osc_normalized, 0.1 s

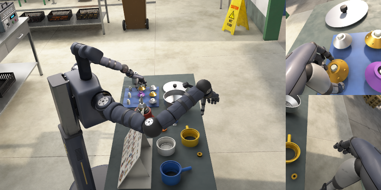R 537 -480 364, 0 0 -100, 87 50 0, 96, tips 15 -12 123, 21 106 124, 4 106 125, -13 107 122, -28 104 102. L 586 384 24, 1 -26 -97, -100 2 -1, 38, tips 15 -11 124, 15 -85 126, 6 -43 75, -10 -40 67, -22 -39 60. Base. Camera -337 -1480 1336, 37 74 -55, 87 -49 -7

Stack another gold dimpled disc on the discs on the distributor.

[0.000, 0.000, 0.000, 0.000, 0.000, 0.000, -1.00, 0.000, 0.000, 0.000, 0.000, 0.000, 0.000, 0.000, 0.000, 0.000, 0.000, 0.000, 0.000, 0.000, 0.000, 0.000, 0.000, 0.000, 0.005, 0.000, 0.000, 0.000, 0.24, 0.000, 0.014, 0.001, -0.001, 0.006, 0.000, 0.000, 0.000, 0.000, 0.000, 0.000, 0.000, 0.000, 0.000, 0.000, 0.000, 0.000, 0.000]
